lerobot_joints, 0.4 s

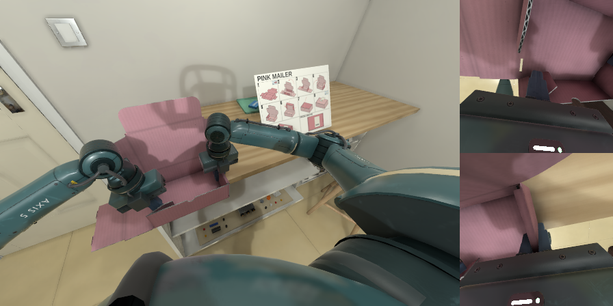R joints 61 38 -65 111 66 -101 65, 432 -147 824, 9 0 -100, 0 -100 0, 9. L joints 64 31 -68 111 -100 93 -107, 383 48 836, -9 -24 -97, -1 -97 24, 0. Torso joints 308. Base. Head -25 42. Camera 105 -36 1242, 67 -31 -67, -42 -91 0
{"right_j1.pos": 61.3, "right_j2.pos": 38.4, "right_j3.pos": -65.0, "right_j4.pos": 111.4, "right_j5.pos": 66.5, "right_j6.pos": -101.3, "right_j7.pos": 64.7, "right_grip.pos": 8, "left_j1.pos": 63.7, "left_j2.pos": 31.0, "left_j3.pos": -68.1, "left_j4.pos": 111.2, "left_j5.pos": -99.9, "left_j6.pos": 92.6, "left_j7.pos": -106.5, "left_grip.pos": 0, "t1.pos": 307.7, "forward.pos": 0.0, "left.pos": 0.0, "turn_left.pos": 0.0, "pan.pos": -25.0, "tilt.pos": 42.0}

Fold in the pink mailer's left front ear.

{"right_j1.pos": 61.3, "right_j2.pos": 38.3, "right_j3.pos": -65.0, "right_j4.pos": 111.3, "right_j5.pos": 66.5, "right_j6.pos": -101.4, "right_j7.pos": 65.0, "right_grip.pos": 0, "left_j1.pos": 63.1, "left_j2.pos": 39.2, "left_j3.pos": -65.7, "left_j4.pos": 110.6, "left_j5.pos": -96.9, "left_j6.pos": 92.2, "left_j7.pos": -115.0, "left_grip.pos": 0, "t1.pos": 307.7, "forward.pos": 0.1, "left.pos": 0.2, "turn_left.pos": 0.0, "pan.pos": -25.0, "tilt.pos": 41.9}
